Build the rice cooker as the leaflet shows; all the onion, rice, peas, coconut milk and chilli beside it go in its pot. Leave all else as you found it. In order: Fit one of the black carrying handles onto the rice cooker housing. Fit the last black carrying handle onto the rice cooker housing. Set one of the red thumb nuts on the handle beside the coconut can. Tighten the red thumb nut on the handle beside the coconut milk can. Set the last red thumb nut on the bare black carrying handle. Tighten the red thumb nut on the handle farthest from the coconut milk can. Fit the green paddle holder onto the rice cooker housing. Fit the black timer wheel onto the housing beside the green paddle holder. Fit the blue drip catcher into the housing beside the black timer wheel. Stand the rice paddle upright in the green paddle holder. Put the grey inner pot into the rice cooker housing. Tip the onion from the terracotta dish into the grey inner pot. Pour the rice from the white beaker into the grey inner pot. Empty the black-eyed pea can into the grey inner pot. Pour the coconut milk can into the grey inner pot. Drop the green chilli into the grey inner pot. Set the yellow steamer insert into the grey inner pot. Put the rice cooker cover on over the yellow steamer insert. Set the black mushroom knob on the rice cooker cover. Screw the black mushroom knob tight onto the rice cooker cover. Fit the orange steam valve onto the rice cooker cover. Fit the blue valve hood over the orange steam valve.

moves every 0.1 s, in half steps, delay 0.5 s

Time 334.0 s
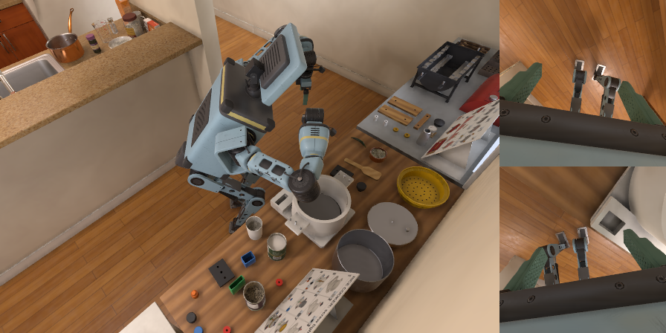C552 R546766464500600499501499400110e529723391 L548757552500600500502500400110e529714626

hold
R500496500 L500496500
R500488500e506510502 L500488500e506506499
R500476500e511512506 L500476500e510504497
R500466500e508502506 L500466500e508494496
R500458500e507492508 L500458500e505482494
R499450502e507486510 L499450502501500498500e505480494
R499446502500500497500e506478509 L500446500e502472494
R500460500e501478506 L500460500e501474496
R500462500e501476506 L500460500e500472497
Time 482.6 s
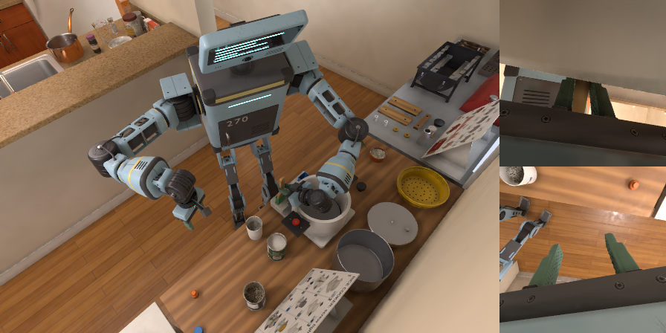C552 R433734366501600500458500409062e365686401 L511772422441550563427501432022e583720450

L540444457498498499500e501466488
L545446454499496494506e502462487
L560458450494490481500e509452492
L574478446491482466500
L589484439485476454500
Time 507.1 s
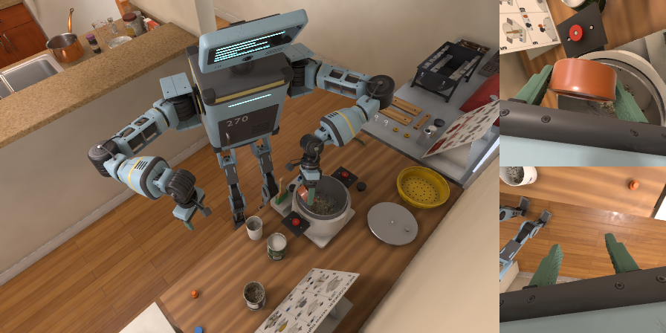C552 R433734366501600500458500409062e365686401 L533755397493587451489548587080e601682461

Le503550510
Le501540508
L500498500
hold
hold
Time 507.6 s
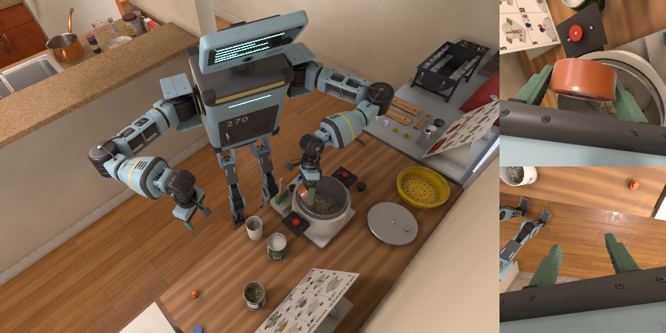C552 R433733366501600500458500409062e365686401 L533755397493587451489548587080e603695464

hold
L508498506503496502500
L516494515506492505500
L531490529512488507500
L546488542518482509500
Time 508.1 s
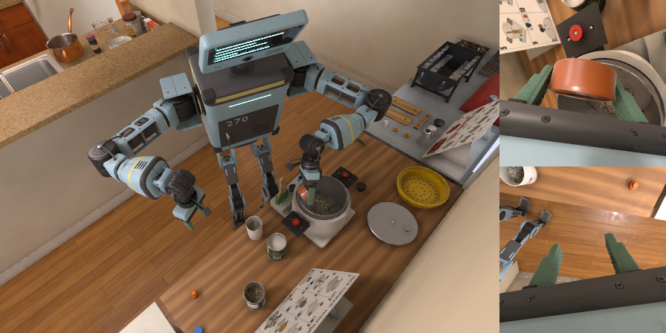C552 R433734366501600500458500409062e365686401 L533755397493587451489548587080e603700465

L562486557525474514500
L574488568531470516500
L578492572534468515500
L580498573533466513500e528482576
L582504574534464511500e523484575
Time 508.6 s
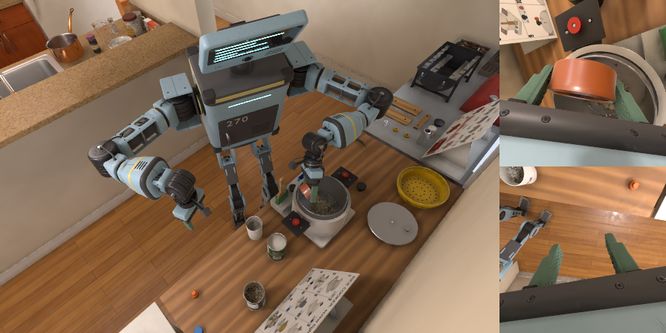C552 R433734366501600500458500409062e365686401 L538754401493590456481542589080e607698471

L580510573534464508500e517492570
L580518573535464507500e512496564
L580524573534466505500
L578532572533466500500
L577536571532468497500
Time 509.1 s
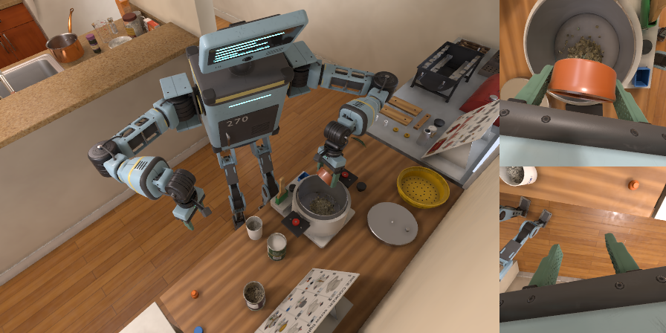C552 R433734366501600500458500409062e365686401 L559752420490598481450512586080e615694491

L576542568532468491500
L573546566530470490500
L573548566530472487500
L572550564530472487500
L572550564529472485500
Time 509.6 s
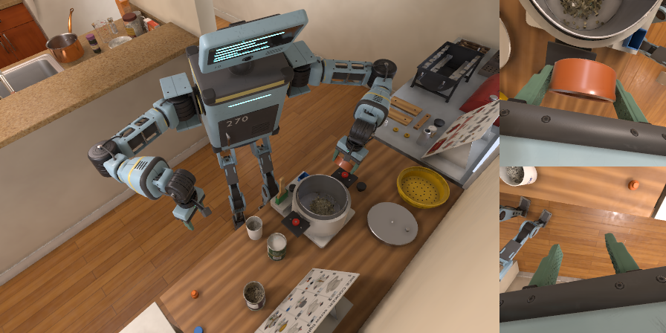C552 R433734366501600500458500409062e365686401 L578757437488599505427487567080e617694504

L572548564529472485500
L572548564530472487500e500506497
L570548563530472487500
L571548562528472486500
L569548562528474486500
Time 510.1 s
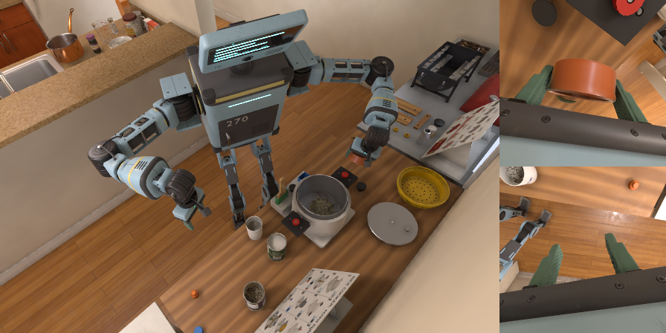C552 R433734366501600500458500409062e365686401 L598770456492595531410479539080e617696512

L569548562530474487500
L569546562531472486500
L564544558528474486500
L555542549522478487500
L539546532513486492500
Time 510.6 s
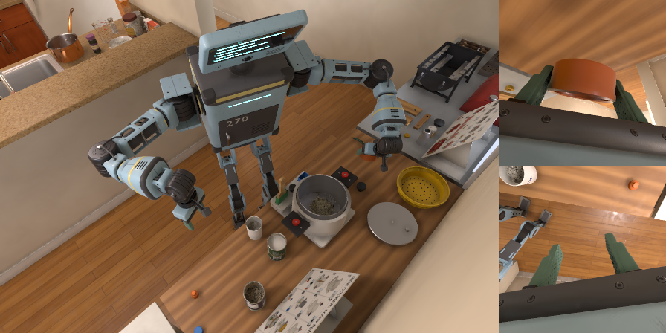C552 R433734366501600500458500409062e365686401 L618783473492584554402485509080e617699511

L518548513505494496500
L506542502e489524472
L501530498
L501522498
L500516500
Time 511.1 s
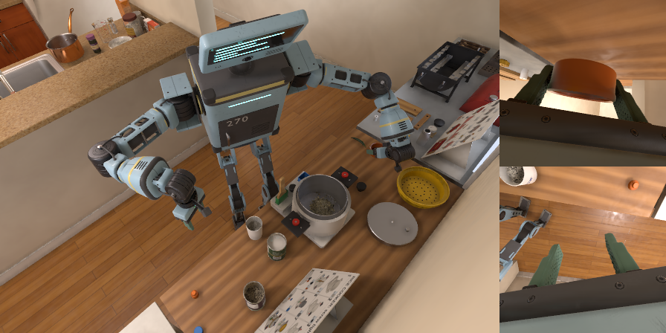C552 R433734366501600500458500409062e365686401 L637797490485568572402499480080e614711501

L500510500
hold
hold
R504506501504506501540 L498500499500500500526
R510512503508512499540 L500498497
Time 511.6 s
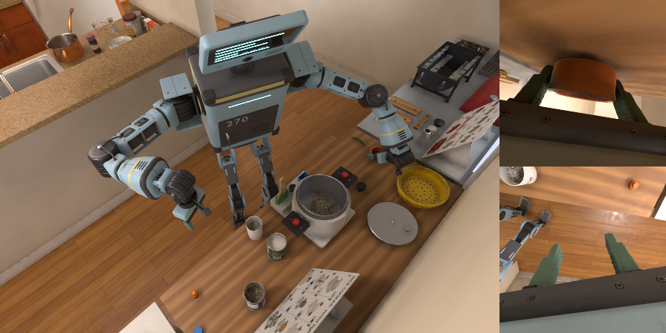C552 R433734366501600500458500409062e365686401 L638806491485567572402500479080e612715496

R522524504517524498540 L504490495
R532534507526536499531 L504480488
R543546510534548498500 L505464474
R550554510540556497500 L507448460
R556558509544562498500 L511436453
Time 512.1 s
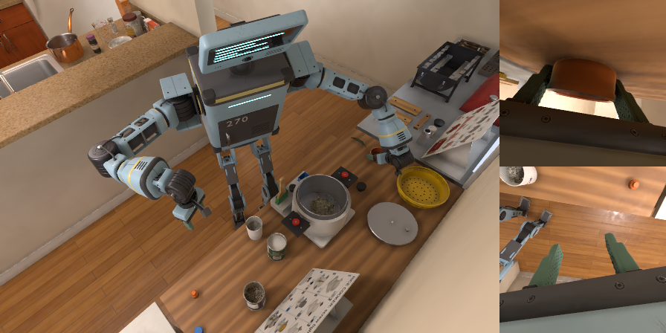C552 R434734366501600502455502411071e366687400 L638807491485567572402500479097e611716495

R558560509546562499500e546534479 L510432450
R558560509546560505500 L503432450499502502500
R558562509550558510500 L493430447494504501500
R557566511554554515500 L471436445486508502500
R557564508556550519500 L452438444478514506500
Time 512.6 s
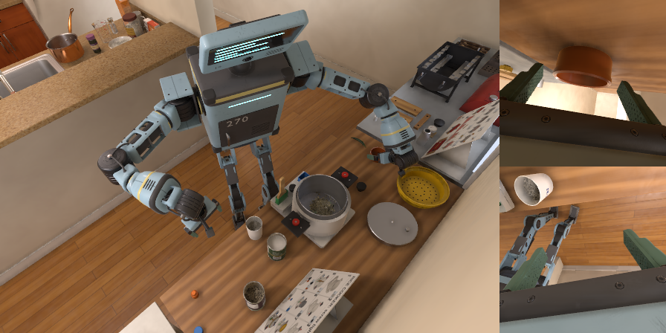C552 R443744368508596526427523435110e374692395 L639799486485567572402500479106e612713495

R554562508556546522500 L441438445474516508500e514456538
R552560507554542521500 L437438445472516507500e511460531
R545550504544536518500 L435438443472516507500
R536538502535528514500 L436438442472516507500
R524526501524520511500 L435440440472516507500
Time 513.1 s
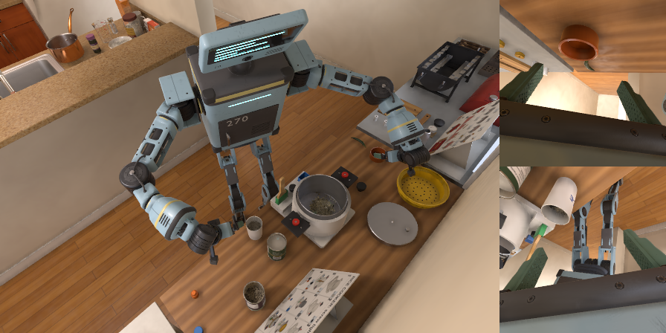C552 R460763371527575561405531504110e393707389 L636779470487573568401498484106e615702496

R514516501515512506500 L435442440472518507500
R506506499 L433442439472520504500
L433444439473520502500
L433446436472520501500e498480483
L433448436472522501500e497478478
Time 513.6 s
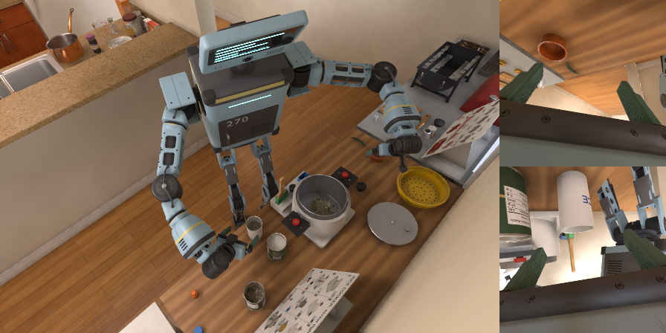C552 R472777372540550577410504544110e412720389 L619762454492587548401490501106e617694502

L431448435470522500500
R500504500 L433454439473520499500
L439454444476518499500
R500500500 L452462454480516500500
L469474469486512499500
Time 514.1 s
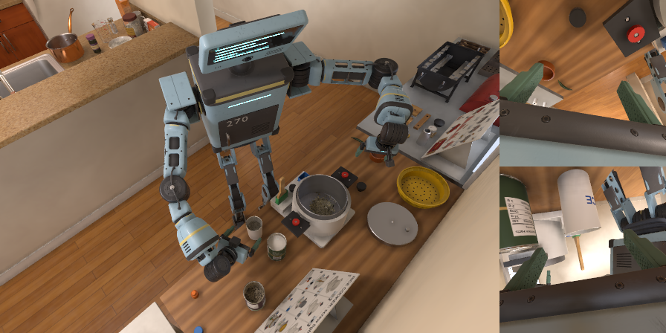C552 R473778372542547578412500547110e414721390 L601747437497597525403491523106e617689499

L480484483491506498500
L492494491494502501500
hold
L500500500
hold
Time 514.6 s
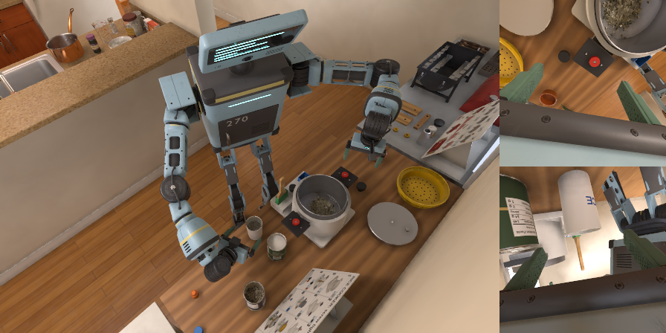C552 R473778372541547578412500547110e415721390 L586736424500600504408498539106e615686493

L500500500
R502508504
R506518509
R510532517
R513544522
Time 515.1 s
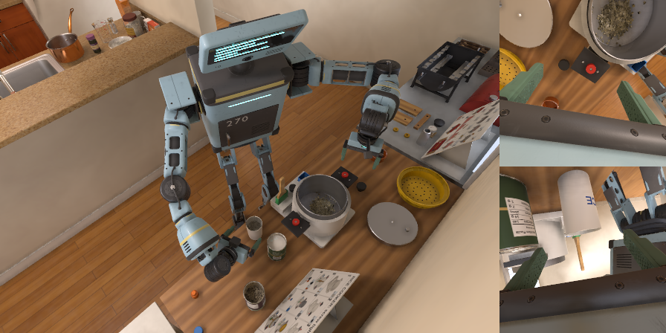C552 R473778372541547578412500547110e414721390 L584734421500600500409500542106e615686492

R517546530
R519542537e495516506
R521534541
R521528541
R521522538
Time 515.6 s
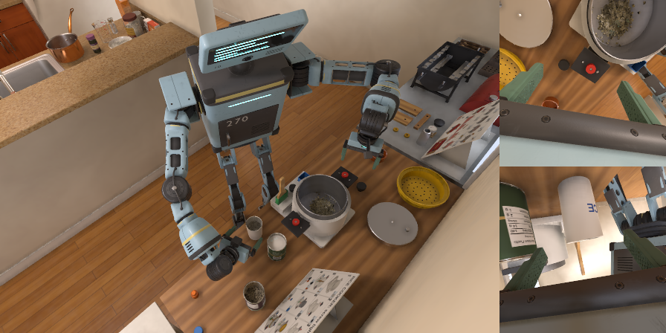C552 R474783375541547578412500547110e415723391 L584734421500600500409500542106e615686492

R517520533
R513516525
R510510517
R504504508
R500502503
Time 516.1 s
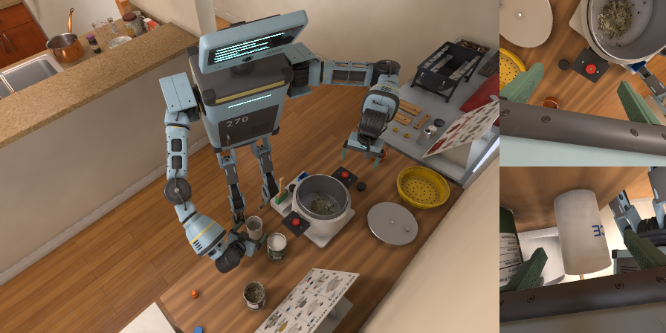C552 R480793385541547578412500547110e414728393 L584734421500600500409500542106e615686492

hold
R500500500500500500497
hold
R500500500500500500497
hold
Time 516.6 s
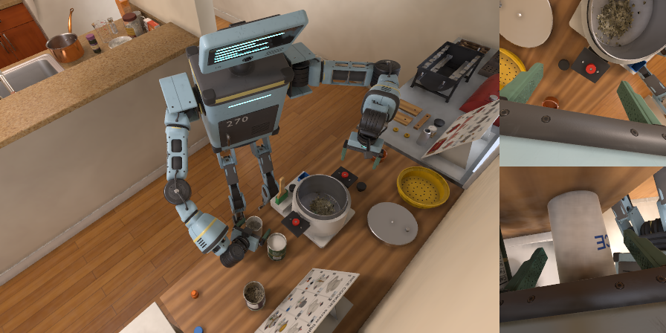C552 R483796390541547578412500547110e413731394 L584734421500600500409500542106e615686492

R500500500500500500497
hold
R500500500500500500497
hold
R500500500500500500497
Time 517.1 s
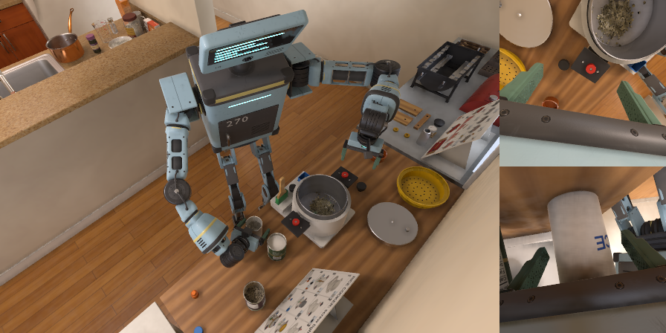C552 R483796390541547578412500547104e413731394 L584734421500600500409500542106e615686492

hold
R500500500500500500497
hold
R500500500500500500497
hold
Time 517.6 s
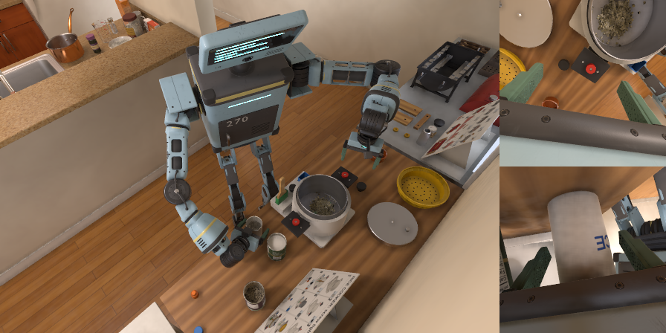C552 R483796390541547578412500547095e413731394 L584734421500600500409500542106e615686492

R500500500500500500497
hold
R500500500500500500497
hold
R500500500500500500497
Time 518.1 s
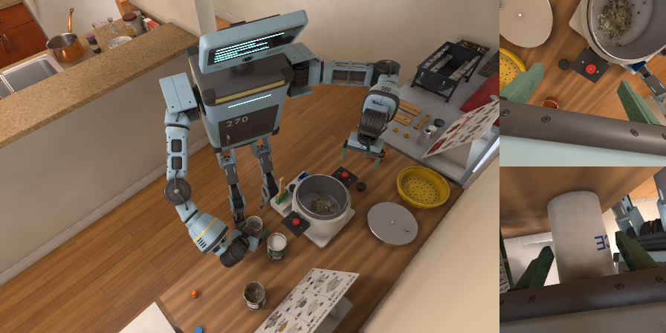C552 R483796390541547578412500547089e413731394 L584734421500600500409500542106e615686492

hold
R500500500500500500497
hold
R500500500500500500497
hold
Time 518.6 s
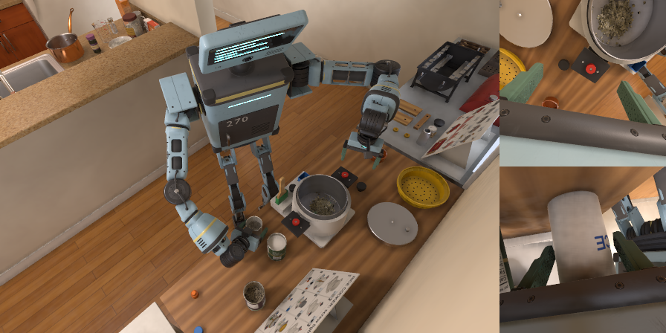C552 R483796390541547578412500547080e413731394 L584734421500600500409500542106e615686492

R500500500500500500497
hold
R500500500500500500497
hold
R500500500500500500497
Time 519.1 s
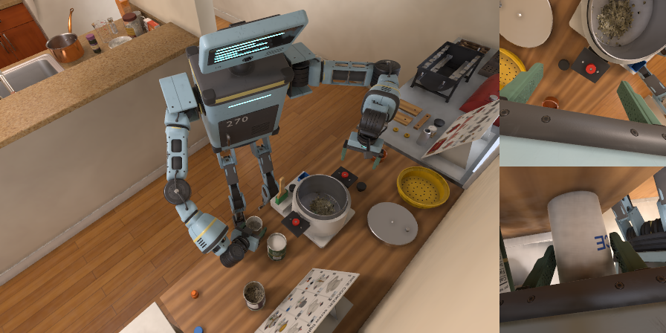C552 R483796390541547578412500547074e413731394 L584734421500600500409500542106e615686492

hold
R500500500502500501497
R500500500502500501497
R500500500500500500497
hold
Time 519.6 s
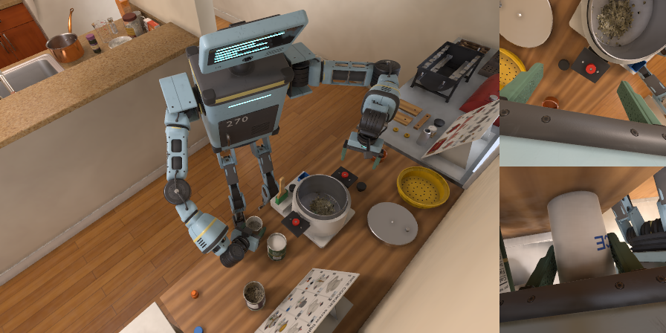C552 R483796390541547578412500547067e413731394 L584734421500600500409500542106e615686492

hold
R500490500
R500478500
R500456500
R498438499
R500420497e463456482
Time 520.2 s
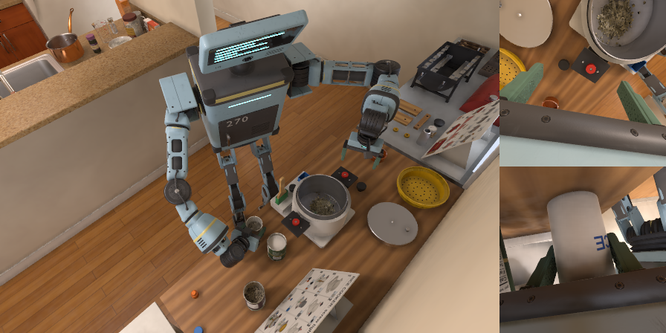C552 R483796390541547578412500547067e413731394 L584734421500600500409500542106e615686492

R500412500e465452483
R500402500e465452486
R500400500e468454489
R500398500e471454488
R500400500e476456492
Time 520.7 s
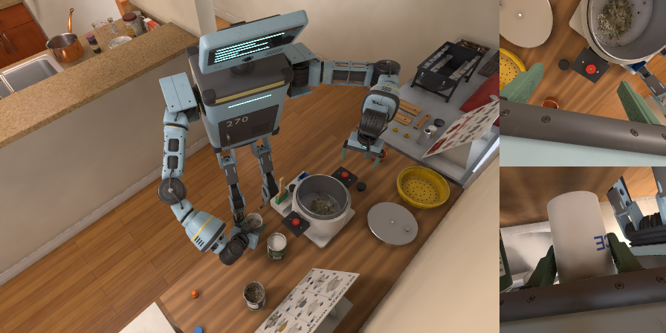C552 R483787390541547578412500547067e408727393 L584734421500600500409500542106e615686492

R500412500e482460494
R500428500
R500450500
R501468498
R500486500
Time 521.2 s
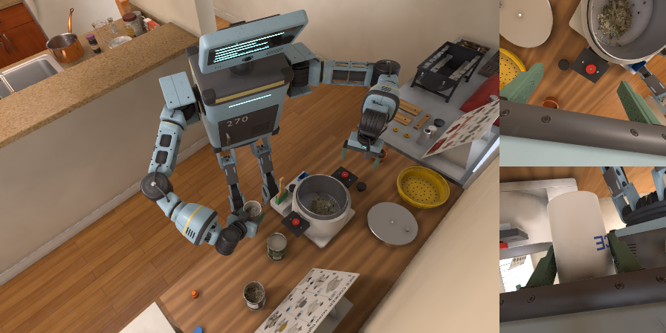C552 R483759390542547578412500547067e398711388 L584734421500600500409500542106e615686492

hold
hold
hold
B500501504
B501504516
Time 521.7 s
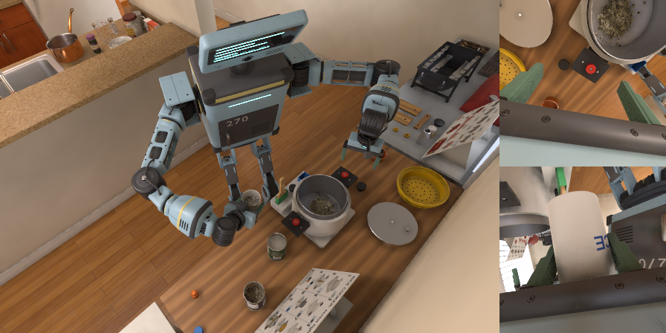C552 R483744390542547578412500547067e396706388 L584734421500600500409500542106e615686492

B503509532
B504514548
B504517559
B505518566
B505519569
B504518566
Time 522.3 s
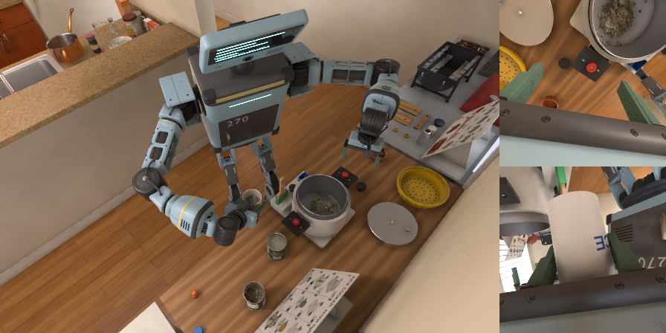C552 R487744390540547579410500545067e403706384 L587734425500600500408500539106e617686499

B504516557
B503513547
B502509532
B501504515
R497498498
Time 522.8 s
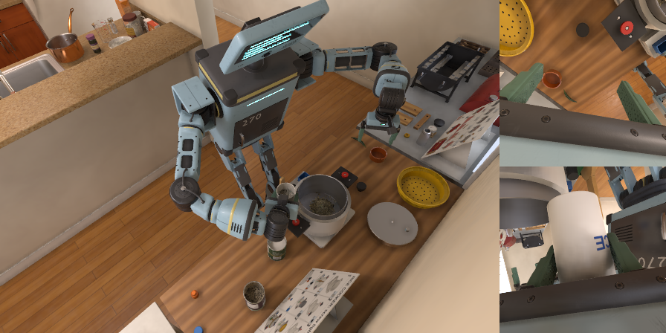C552 R521744398520547586403500523067e442706373 L610734455500600500401500517106e622686535

hold
hold
hold
hold
hold
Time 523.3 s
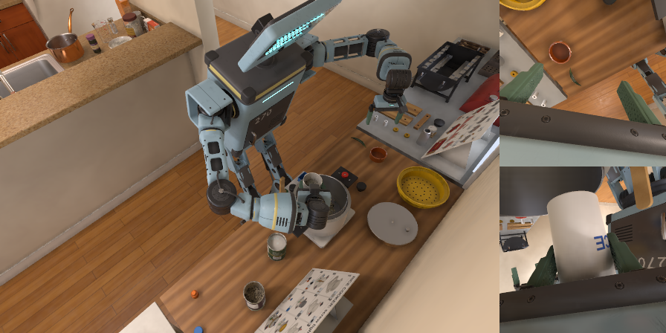C552 R539744407509547588400500510067e459706371 L620734474500600499400500504106e622686551

hold
R509500494500502500500
R523500490500504500500
R546500479500508500500
R564502468500512500500
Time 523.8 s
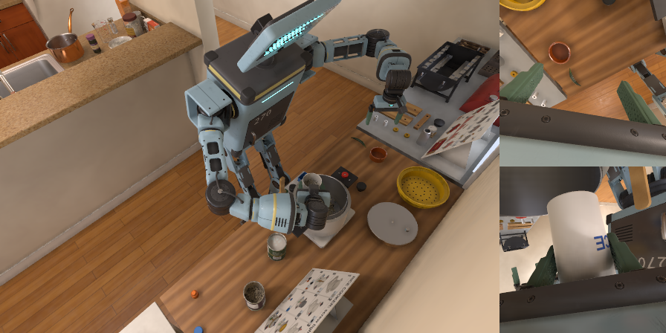C552 R538744406509547588401500510067e459706371 L620734473500600500400500505106e622686550

R583508460500516500500
R595512454498518499500
R598518454494518495500
R591522456487518488500e577494534
R563522470474514475500
